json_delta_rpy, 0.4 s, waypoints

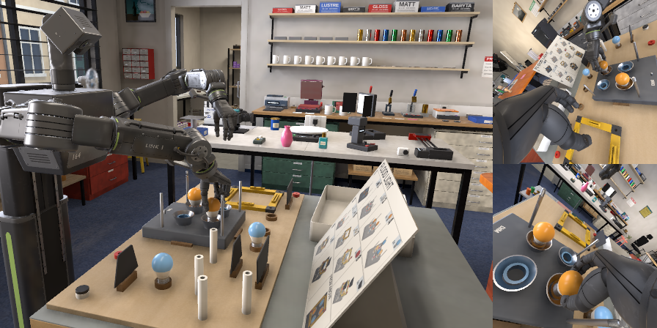R 550 -78 111, 0 -3 -100, 28 96 -3, 38, tips 12 14 104, 20 65 105, 6 65 105, -8 34 53, -18 33 48. L 490 195 249, 0 0 -100, -73 68 0, 49, tips 13 -9 104, 20 -70 105, 5 -70 106, -8 -34 55, -18 -32 50. Base. Camera 859 -964 476, -23 94 -26, 97 25 3

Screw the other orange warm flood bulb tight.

{"right": {"position": {"x": -1.6, "y": 0.7, "z": -0.1}, "rotation": {"roll": 0.8, "pitch": -0.2, "yaw": -50.7}, "grip": 0.28, "thumb": {"thumb_x": 2.8, "thumb_y": 12.8, "thumb_z": -2.2}, "index": {"index_x": -0.8, "index_y": -9.1, "index_z": -1.1}, "middle": {"middle_x": -1.0, "middle_y": -9.0, "middle_z": -2.0}, "ring": {"ring_x": 0.0, "ring_y": 0.0, "ring_z": -2.0}, "little": {"little_x": 0.5, "little_y": 0.0, "little_z": -3.0}}, "left": {"position": {"x": 0.5, "y": 1.0, "z": -0.3}, "thumb": {"thumb_x": 0.5, "thumb_y": 0.2, "thumb_z": 0.0}, "index": {"index_x": 0.0, "index_y": -0.2, "index_z": 0.0}, "middle": {"middle_x": 0.0, "middle_y": -0.1, "middle_z": 0.0}, "ring": {"ring_x": 0.0, "ring_y": 0.0, "ring_z": 0.1}, "little": {"little_x": 0.4, "little_y": -0.2, "little_z": -0.4}}}
